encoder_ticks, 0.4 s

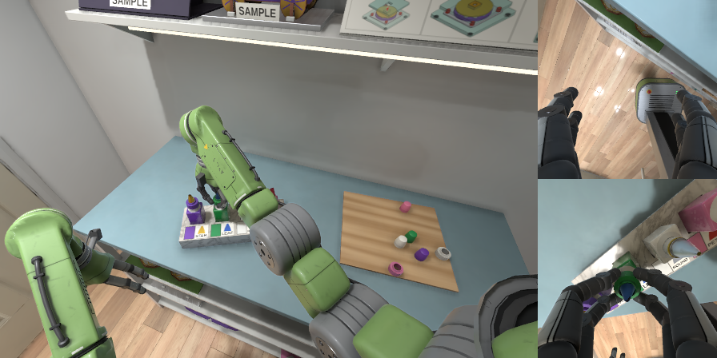R joints -27 36 55 19 124 143 -80, 587 57 136, 0 0 -100, -64 -77 0, 15, tips 18 -16 146, 18 15 146, -18 15 146, -18 -14 145. L joints 23 -38 93 63 75 -165 142, 396 335 74, 0 0 -100, 0 -100 0, 126, tips 18 74 147, 18 -74 147, -18 -74 147, -18 74 147. Torso joints 697. Base. Head -10 45. Camera 114 -12 676, 70 -12 -71, -17 -99 0
1745,2459,2672,2268,3457,3676,1139,15,18,-16,146,18,15,146,-18,15,146,-18,-14,145,2315,1619,3103,2769,2905,170,3661,126,18,74,147,18,-74,147,-18,-74,147,-18,74,147,697,0,0,2048,1935,2559

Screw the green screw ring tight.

1745,2467,2577,2402,3375,3777,1648,0,18,-6,142,18,1,140,-18,1,141,-18,-2,141,2315,1619,3103,2769,2905,170,3661,126,18,74,147,18,-74,147,-18,-74,147,-18,74,147,697,0,0,2048,1935,2559
